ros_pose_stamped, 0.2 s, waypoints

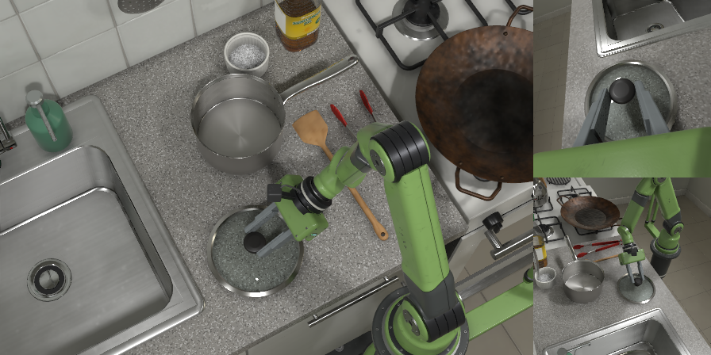R 275 184 52, 1 77 -63, 100 -2 0, 40. Camera -203 391 1572, 35 -17 -92, -47 -88 -1
pose: {position: {x: 0.2753, y: 0.1837, z: 0.0521}, orientation: {x: -0.644, y: -0.634, z: -0.306, w: 0.300}}
gripper: {position: 0.0398}

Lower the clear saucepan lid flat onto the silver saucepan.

pose: {position: {x: 0.2757, y: 0.1835, z: 0.0681}, orientation: {x: -0.645, y: -0.633, z: -0.307, w: 0.299}}
gripper: {position: 0.0306}
